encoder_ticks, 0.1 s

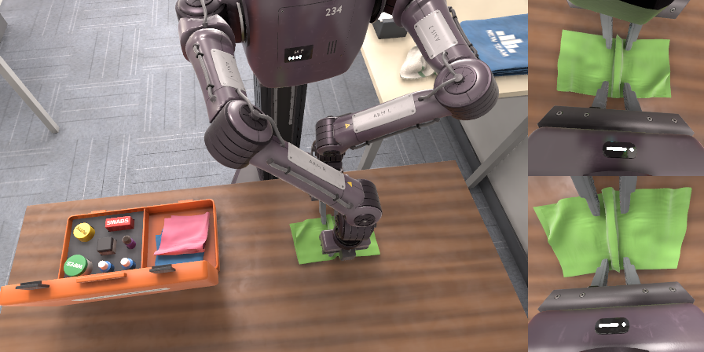R joints 91 1 -127 74 -55 14 -7, 487 -8 17, -5 1 -100, 13 99 0, 26. L joints 89 0 -132 111 -57 -49 11, 395 4 21, 57 -8 -82, -13 -99 0, 27. Torso joints 763. Base. Camera 740 -258 939, -49 11 -86, 25 97 -2
3088,2065,605,2887,1423,2202,1966,26,3062,2053,551,3305,1395,1488,2176,27,763,0,0,2048

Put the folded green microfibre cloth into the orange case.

3086,2062,605,2884,1423,2203,1966,26,3054,2063,557,3307,1394,1481,2165,27,763,0,0,2048
